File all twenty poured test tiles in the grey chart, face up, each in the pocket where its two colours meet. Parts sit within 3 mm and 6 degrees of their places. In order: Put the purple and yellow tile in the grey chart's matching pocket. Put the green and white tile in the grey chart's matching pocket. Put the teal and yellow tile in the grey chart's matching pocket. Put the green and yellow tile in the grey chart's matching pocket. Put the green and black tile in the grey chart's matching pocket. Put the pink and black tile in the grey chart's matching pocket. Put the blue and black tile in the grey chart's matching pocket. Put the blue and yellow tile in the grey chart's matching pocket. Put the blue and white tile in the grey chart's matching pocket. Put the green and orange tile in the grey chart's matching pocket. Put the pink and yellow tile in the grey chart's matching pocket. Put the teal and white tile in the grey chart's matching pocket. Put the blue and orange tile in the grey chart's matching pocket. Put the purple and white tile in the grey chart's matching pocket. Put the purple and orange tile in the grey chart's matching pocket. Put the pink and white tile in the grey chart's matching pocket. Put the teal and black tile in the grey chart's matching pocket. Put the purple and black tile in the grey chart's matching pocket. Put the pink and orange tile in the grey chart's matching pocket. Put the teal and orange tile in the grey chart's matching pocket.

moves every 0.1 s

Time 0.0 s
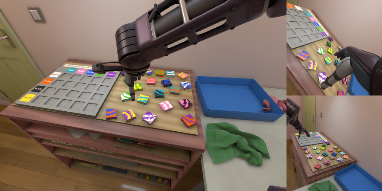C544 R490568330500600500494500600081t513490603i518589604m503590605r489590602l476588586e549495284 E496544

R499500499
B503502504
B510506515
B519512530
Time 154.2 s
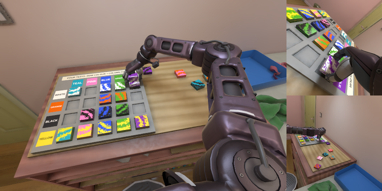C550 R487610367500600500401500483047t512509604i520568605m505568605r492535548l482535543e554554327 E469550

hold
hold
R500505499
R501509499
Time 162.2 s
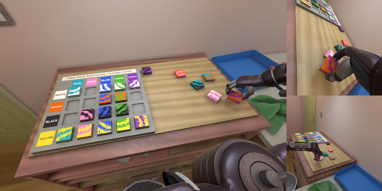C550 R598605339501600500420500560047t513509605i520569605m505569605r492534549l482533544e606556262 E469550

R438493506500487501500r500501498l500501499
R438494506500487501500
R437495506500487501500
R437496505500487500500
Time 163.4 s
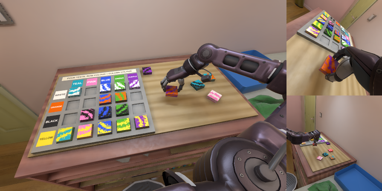C550 R528603346501600500401501511047t513509605i520569605m505569605r491535547l482535543e596553295 E469550

R438503505500487501500
R439504505500487500500
R440505505500487500500
R446506504501489500500
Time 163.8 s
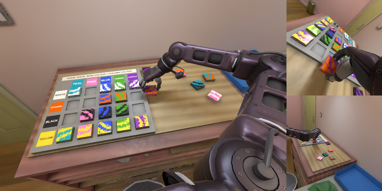C550 R505605348500600499400500494047t513509605i520569605m505569605r491535547l482535543e582554311 E469550

R453508503501490501500
R464508502500492500500
R472508501500494500500e477502515
R482508501e485501509
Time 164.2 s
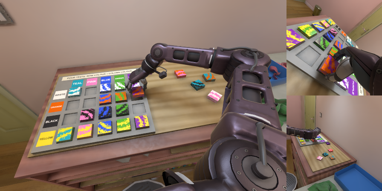C550 R491608349501600500401501484047t513509605i520569605m505569605r491535547l482535543e570555320 E469549

R490507500501498501500e493502504
Re498502501
hold
hold
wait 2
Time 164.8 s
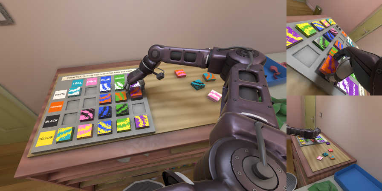C550 R490609349500600500402500482047t513509605i520569605m505569605r491535547l482535543e568555322 E469550

hold
R500500498
R501500498
hold
hold
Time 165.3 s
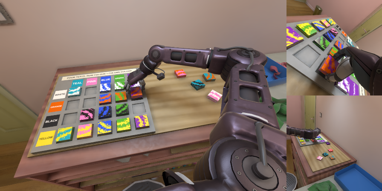C550 R490610349500600500402500483047t513509605i520569605m505569605r491535547l482535543e568555322 E469550

hold
R500504499
R500509500
R500511500
R499509500
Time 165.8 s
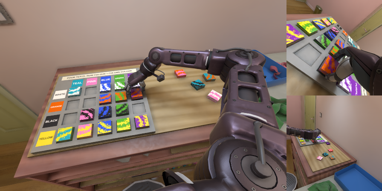C550 R490612349500600500402500483047t513509605i520569605m505569605r491535547l482535543e568556322 E469550

R499507499
R500505499
hold
hold
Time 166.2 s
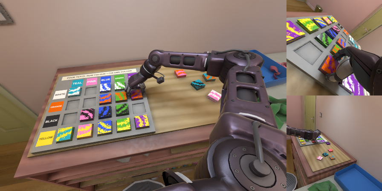C550 R490615350500600500402500483047t512509604i520569605m505569605r491535547l482535543e567557322 E469550

hold
R499501499t500510499i500495499m499495499
Rt501500500i500499500m500499500
Rt500498500i500502500m500502500
Rt500496500i500505500m500505500
R499500499t500494500i500507500m500508500r500500501l500500501
R499497499t500494500i500507500m500508500r500499505l500498504
R500490499t500495500i500503500m500507500r500499504l500499503
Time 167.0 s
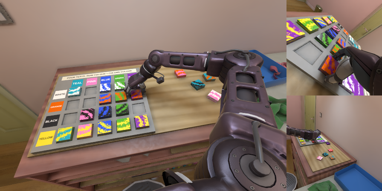C550 R490615350500600500402500483061t513503605i520576605m505575605r491535548l482534544e567557322 E469550

R502481499t500499500m500503500l501498503
R516477499500504500500t500501500m500499500r500500502l501499504
R532477499500509500500
R549481499500514500500m500498500r500500502
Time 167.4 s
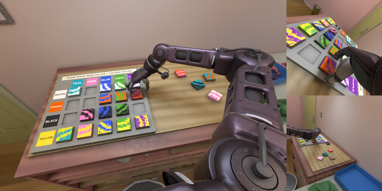C550 R496607350500600500401500488063t512502605i520576605m505577605r491534552l482532549e573555318 E469550

R558487498500517500500r500500502
R562492499500518499500
R563494499500519499500r500500502l500500501
R563496499500518499500
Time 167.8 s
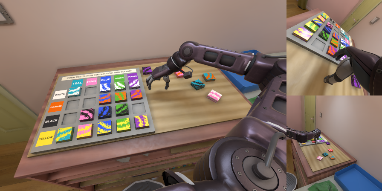C550 R519603349500600501401500511062t512502605i520576605m505576605r492534554l482532550e589553304 E469550

R564498499499519500500
R564500500499518500500
R563501500500519500500
R562502500500518499500
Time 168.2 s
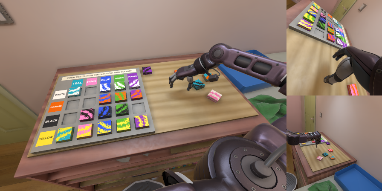C550 R544603349500600500406500535062t513502605i520576605m505576605r492534555l482532550e600552287 E469550

R562503500500518499500
R563504500500518499500
R561506500500518500500
R556508500500517500500
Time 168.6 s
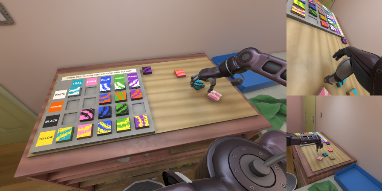C550 R568604349500600500417500556062t513502605i520576605m505576605r492534555l482532550e604550275 E469550

R548509500500514500500
R537510500500511499500
R527510500500508499500
R516510500500505499500
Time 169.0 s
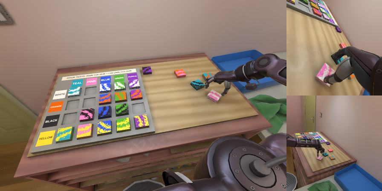C550 R584608349500600500427500569062t513502605i520576605m505576605r492534555l482532550e605551270 E469550

R508508501500503499500
R502505500
hold
R499500500500500500500
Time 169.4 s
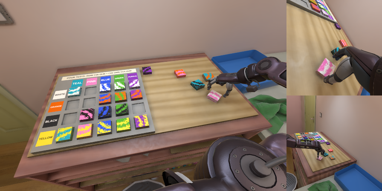C550 R586611349500600500429500571062t513502605i520576605m505576605r492534555l482532550e605551270 E469550

R499499500
hold
R498503500
R498511500
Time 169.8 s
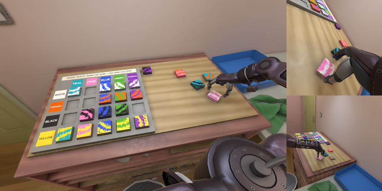C550 R586611349500600500429500571062t513502605i520576605m505576605r492534555l482532550e605551270 E469550

R498515500
R499515500
R499511500
hold
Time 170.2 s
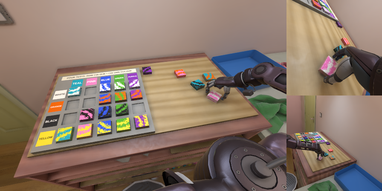C550 R586616349500600500429500571062t513502605i520576605m505576605r492534555l482532550e605552272 E469550

hold
hold
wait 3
R498500501
hold
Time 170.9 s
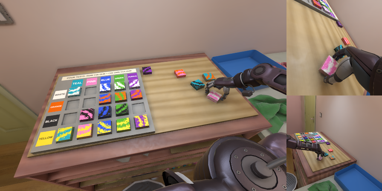C550 R586617349500600500429500571062t513502605i520576605m505576605r492534555l482532550e605552272 E469550

hold
hold
Rt500506500i500494500m500494500
R499501499t500512500i500488500m500488500
Rt500512500i500488500m500488500
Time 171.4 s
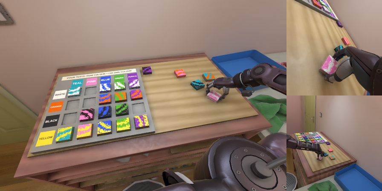C550 R586617349500600500429500571049t512508605i520569605m505569605r492534555l482532550e605552272 E469550

Rt500511500i500488500m500488500
Rt500504500i500499500m500499500
R499500500t501512499i499497500m500497499r500500498l500501498
R499497500t502520498i499494499m500494498l501500498
R499492500i499492499m500492498r500500498l501500498
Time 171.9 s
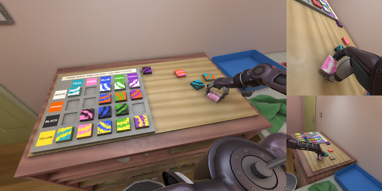C550 R586617349500600500429500571047t513509605i520569606m505569606r492534554l482533549e605552272 E469550

R498485500t501519497i499490498m500490497r500500498l501500498
R496479500t501519497i499489499r500500498
R482477500500497500500r500500498l501500498
R466477501500494500500i499490499m499491498r500500498l500500498
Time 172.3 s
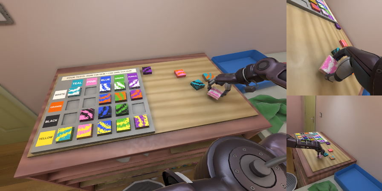C550 R584610349500600500429500570047t513509605i520568605m506568605r492534552l483533547e605551271 E469550

R450482502500491500500
R442487503500490500500r500500498l500500498
R437491503500489500500
R436493503500489500500r500501498l500501498
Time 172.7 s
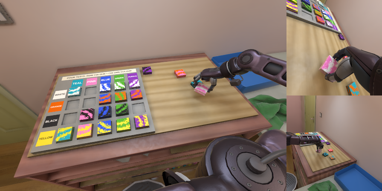C550 R564605351500600500420500561047t513509605i520568605m505568605r492534549l482533545e604549277 E469550

R435494503500489500500
R436495503500489501500
R435496503500489501500
R436497503500489500500r500501499l500501499
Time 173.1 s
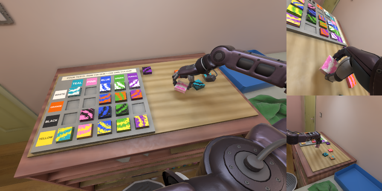C550 R540603352500600500412500548047t513509605i520568605m505568605r492535548l482534543e599550289 E469550

R436498502500488500500
R436498502500488500500
R437499502500489500500
R436499503500489501500
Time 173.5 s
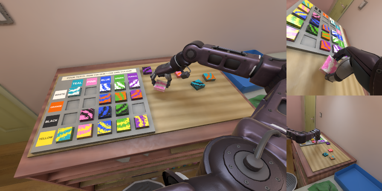C550 R516602353501600500406501534047t513509605i520568605m505568605r492536547l482535543e588554305 E469550

R437499502500489501500e461504538
R437499502501489501500e458503535
R437499502501489500500
R437501502500489500500
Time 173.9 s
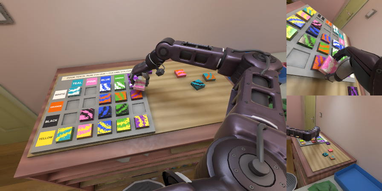C550 R492602355500600500402500520047t513509605i520568605m505568605r492536547l482535543e572556319 E469550

R437501502500489500500
R437502502500489500500t500520497
R438503502501489500500
R438503502501489501500
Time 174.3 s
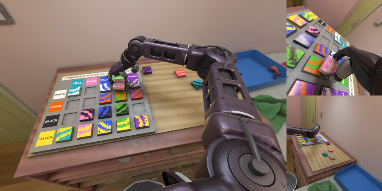C550 R468603356501600499400501505047t512509605i520568605m505568605r492536547l482535543e550559329 E469550

R438504502501489501500
R439505501501489501500e436503505
R445506501501490500500
R452506501501492500500
